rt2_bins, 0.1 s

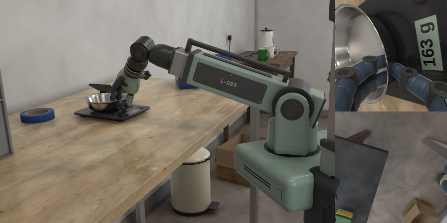R 408 -337 931, 8 -4 -100, 42 91 0, 126, tips 0 -75 146, 12 74 147, -12 74 147. L 445 568 928, 58 24 -77, -71 -30 -63, 0, tips 0 7 144, 12 -7 147, -12 -6 145. Camera -823 786 1238, 92 -28 -26, -30 -95 -5

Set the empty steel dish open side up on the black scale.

0 128 128 128 128 128 128 0 128 128 128 128 128 128 128 128 128 128 128 128 128 128 128 255 128 137 133 128 119 132 128 119 133
